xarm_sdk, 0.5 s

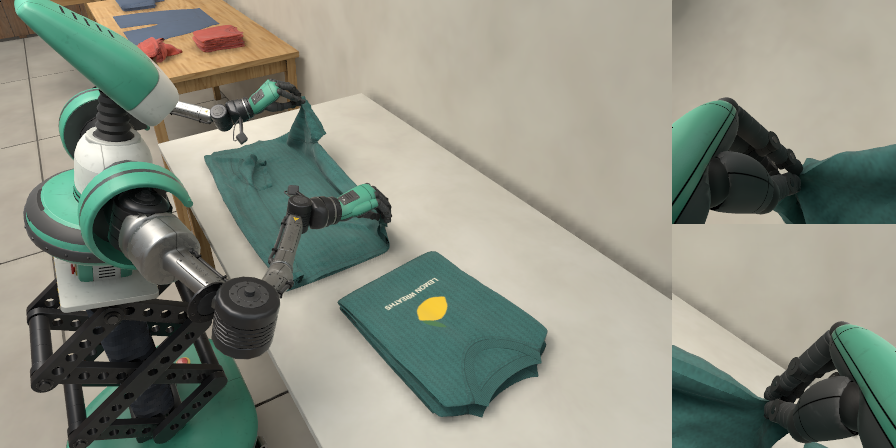R 581 -227 94, 65 0 -76, 76 0 65, 0, tips 16 39 125, 23 50 126, 7 48 126, -13 47 121, -27 49 109. L 599 242 190, 93 0 -37, -35 32 -88, 0, tips 15 -42 125, 22 -54 127, 2 -48 124, -12 -47 121, -28 -49 109. Base. Camera 62 -1044 793, 36 72 -60, 88 -47 -4
right.set_servo_cartesian([580.9, -226.8, 94.0, 139.7, 0.1, 89.7])
right.set_gripper_position(0)
right.move_thumb(16.5, 38.5, 124.9)
right.move_index(22.5, 50.3, 125.7)
right.move_middle(6.8, 48.4, 125.7)
right.move_ring(-12.7, 46.8, 121.2)
right.move_little(-27.2, 49.3, 109.0)
left.set_servo_cartesian([598.8, 242.1, 190.2, -112.8, 17.5, -97.0])
left.set_gripper_position(0)
left.move_thumb(14.7, -41.9, 124.6)
left.move_index(22.1, -53.6, 126.7)
left.move_middle(2.2, -47.9, 124.3)
left.move_ring(-12.2, -46.6, 121.4)
left.move_little(-27.8, -49.3, 109.2)
base.move(0.0, 0.0, 0.0)

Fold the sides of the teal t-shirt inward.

right.set_servo_cartesian([583.9, -227.2, 93.3, 139.7, 0.1, 89.6])
right.move_thumb(19.7, 75.6, 105.8)
right.move_index(18.0, 28.0, 114.8)
right.move_middle(4.9, 37.3, 119.3)
right.move_ring(-12.7, 46.7, 121.1)
right.move_little(-27.0, 49.7, 109.0)
left.set_servo_cartesian([602.7, 241.9, 190.1, -112.5, 17.4, -96.9])
left.move_thumb(19.8, -78.0, 104.9)
left.move_index(18.5, -29.0, 115.1)
left.move_middle(4.5, -40.1, 120.0)
left.move_ring(-12.2, -46.7, 121.5)
left.move_little(-27.8, -49.8, 109.1)
base.move(-2.8, 0.0, 0.0)
